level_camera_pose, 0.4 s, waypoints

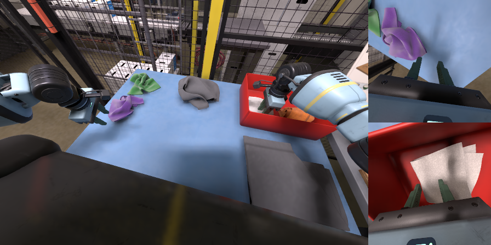R 380 460 392, -1 100 1, 23 0 97, 44. L -326 393 307, 1 97 26, 2 26 -97, 39. Base. Head 14 54. Camera 500, 0 81 58, 100 0 0
R595615348499600501523500597044 L419598327501597526502526403039 B500500500 E500500

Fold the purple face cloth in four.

R594589348501600507514493599048
